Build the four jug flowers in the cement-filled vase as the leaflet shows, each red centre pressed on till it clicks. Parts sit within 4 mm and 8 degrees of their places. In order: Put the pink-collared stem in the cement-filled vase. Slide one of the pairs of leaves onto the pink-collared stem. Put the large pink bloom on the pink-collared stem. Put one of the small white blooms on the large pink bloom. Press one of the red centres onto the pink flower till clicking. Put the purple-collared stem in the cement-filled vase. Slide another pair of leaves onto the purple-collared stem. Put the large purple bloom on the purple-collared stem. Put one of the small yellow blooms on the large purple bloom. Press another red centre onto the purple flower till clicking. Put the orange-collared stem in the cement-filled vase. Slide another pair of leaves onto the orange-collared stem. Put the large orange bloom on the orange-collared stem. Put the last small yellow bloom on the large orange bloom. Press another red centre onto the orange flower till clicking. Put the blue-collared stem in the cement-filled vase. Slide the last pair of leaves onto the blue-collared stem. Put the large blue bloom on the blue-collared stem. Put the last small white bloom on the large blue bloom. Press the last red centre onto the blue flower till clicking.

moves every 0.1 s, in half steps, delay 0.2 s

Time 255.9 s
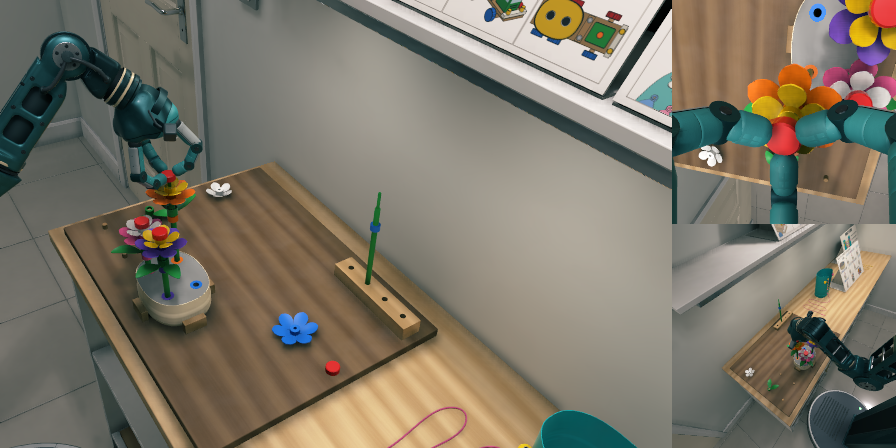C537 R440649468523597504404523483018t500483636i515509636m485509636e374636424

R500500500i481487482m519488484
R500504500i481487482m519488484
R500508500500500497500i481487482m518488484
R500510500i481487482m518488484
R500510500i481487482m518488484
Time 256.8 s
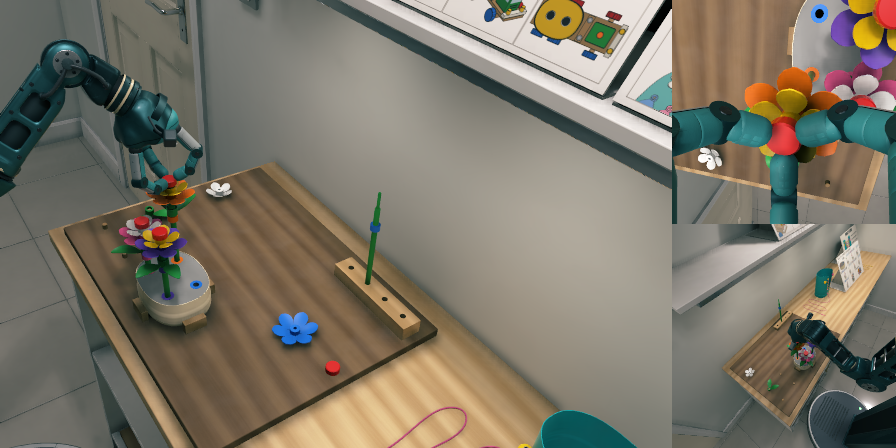C537 R441651468524597504404524484018t500483636i515509636m485509636e372636422

Ri481487482m518488484
Ri481487482m518488484
R500504500t500514490i481487482m518488484
R500508500i481487482m518488484
R500512500i481487482m518488484
R499516498i481487482m518488484
R499518498i481487483m518488485
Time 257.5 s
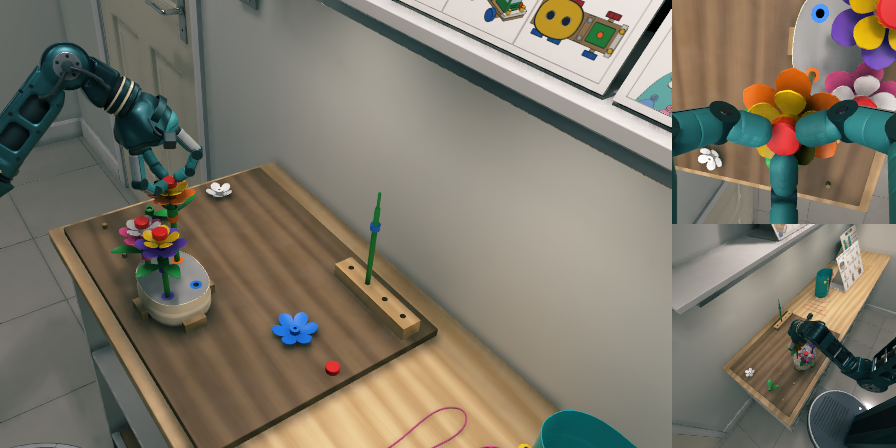C537 R441652468525597504405525484019t500483636i515509636m485509636e372636422

R500520500i481487483m518488485
Ri481487482m518488485
hold
hold
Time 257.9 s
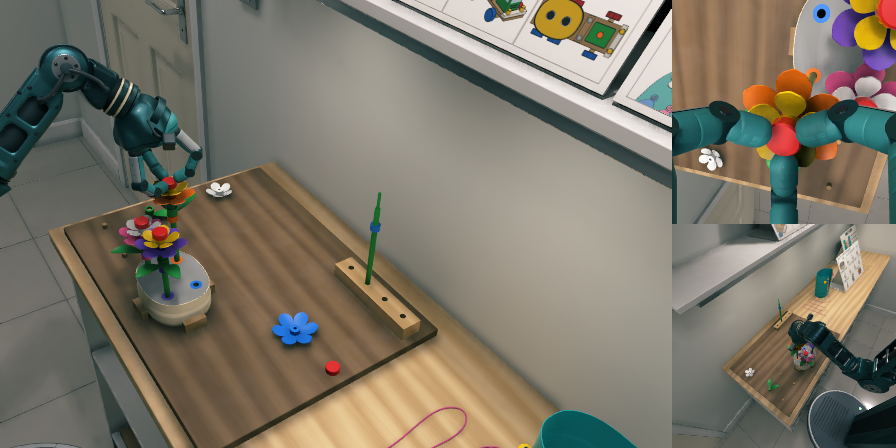C537 R441652468525597505405526484019t500482636i515509636m485509636e371636421

R499510498
R499504498
R502504499
hold
hold
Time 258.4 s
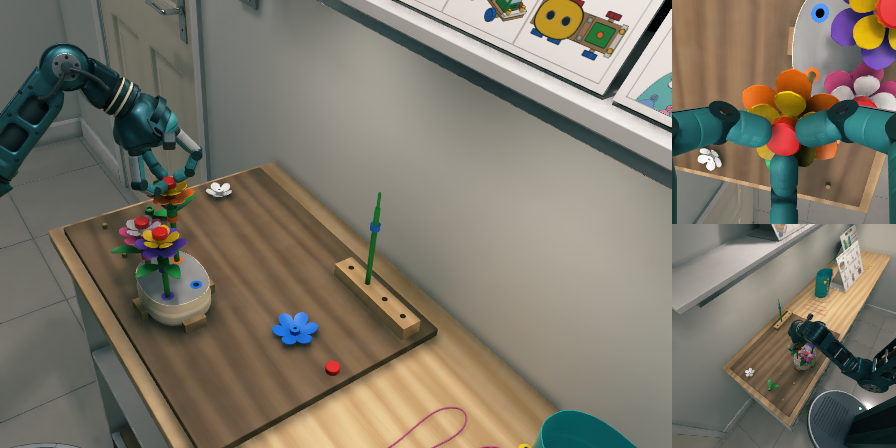C537 R441652468525597504405525484019t500482636i515509636m485509636e371636421

hold
R498498491504500502500
R499494486510502500500
R502494486510502500500
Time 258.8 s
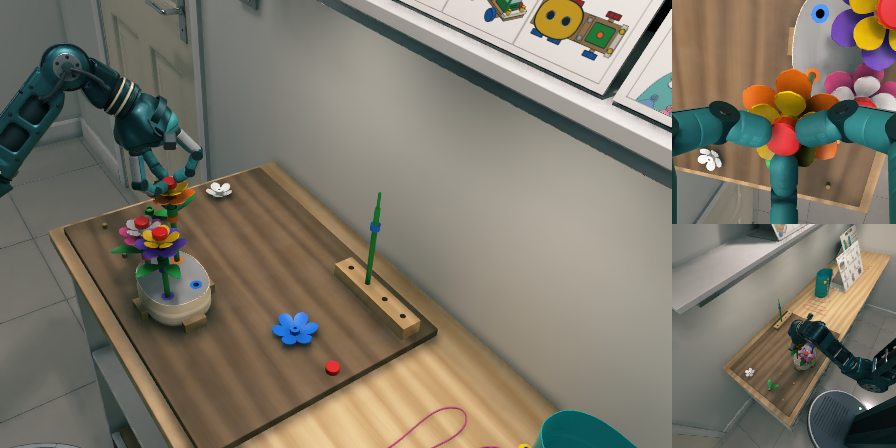C537 R441652468524597505405525484019t500482636i515509636m485509636e372636421

R500498490506500501500i480489483m519489484
R499502496
R498506501
R499506508
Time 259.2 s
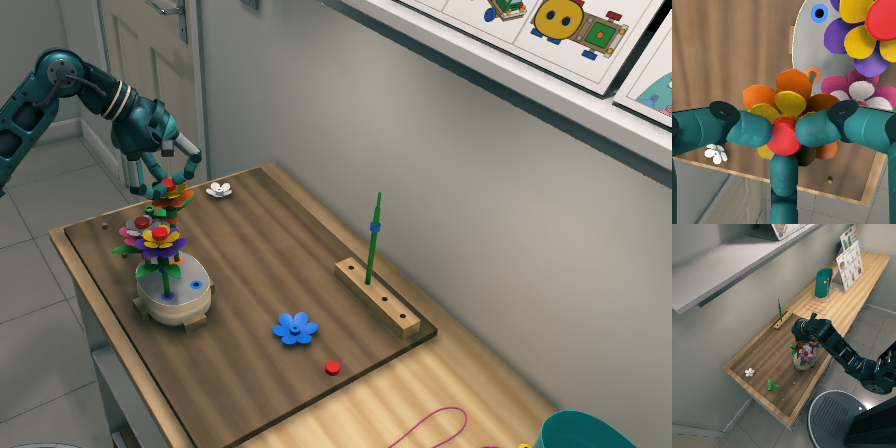C537 R441651465524596510404526486019t500483636i515509636m485509636e369636419

R500504513
hold
hold
hold
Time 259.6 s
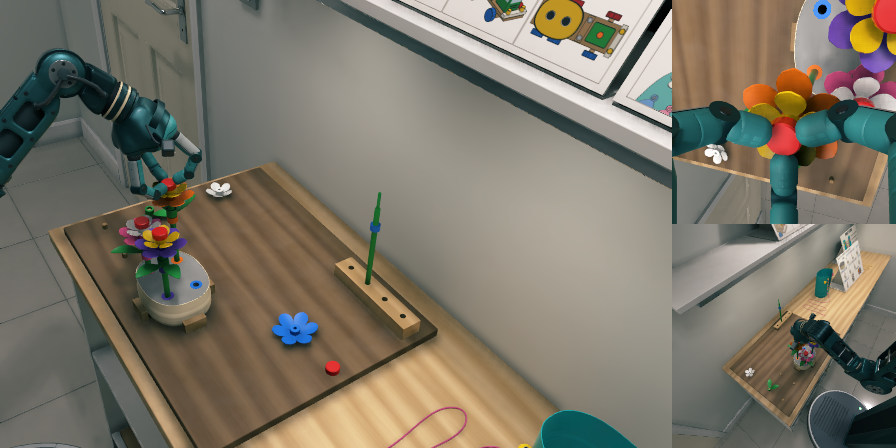C537 R441652467525596510404526486019t500483636i515509636m485509636e369636419

Rt500508495i489494492m511494492
Rt500500501i499500500m501500500
Rt500499500i501500500m499500500
Rt500498500i502501500m498501500
R500502500t500497500i502501500m498501500
Rt500496500i503502500m497501500
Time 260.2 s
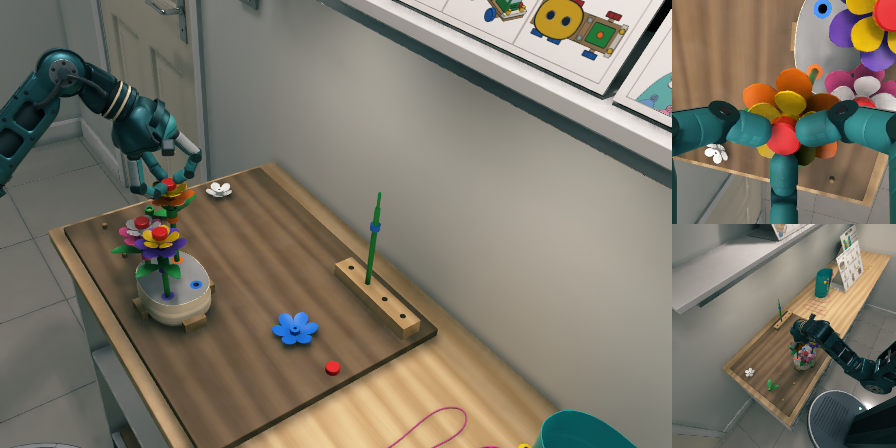C537 R441652467524596510404526486020t500482636i516509637m484509636e370636419

Rt500496500
Rt500498500i502501500m498501500
hold
Ri501501500
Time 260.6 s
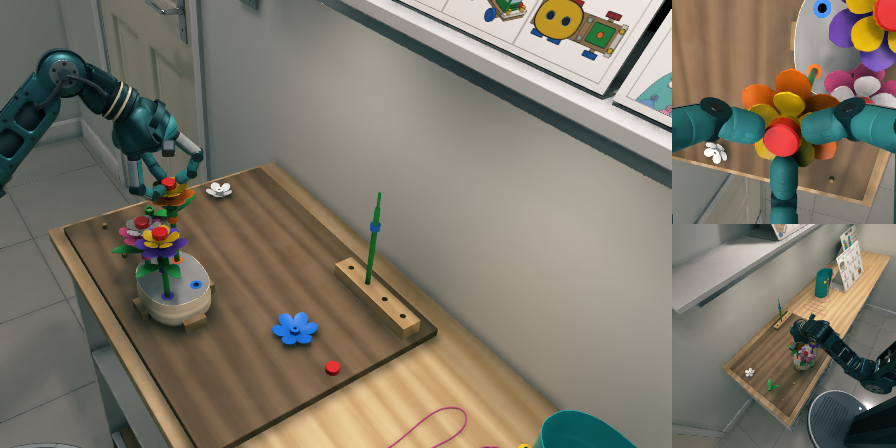C537 R441652467524597510404525486027t500477636i518511637m481511636e370636419

R500494500
R500484500
R500480500
R501480502
R500486500
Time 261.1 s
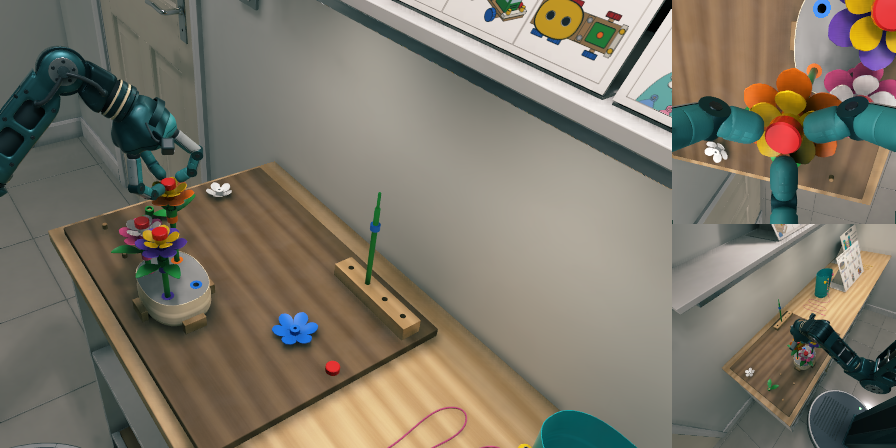C537 R440651467524597510404525486029t500477636i520511637m481511636e370636420

R500492500
hold
hold
hold
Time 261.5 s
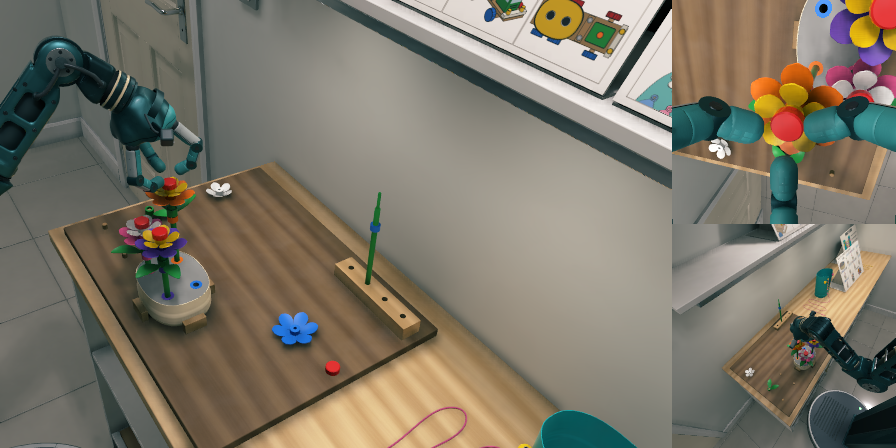C537 R441648467524597510404525486029t500477636i520511637m481511636e372636421

R510484500t500502500i498499500m501499500
R527468500t500504498i495497497m505497497
R560468500t500502500i498499500m502499500
R590480500500502500500t500502499i497498498m503498498
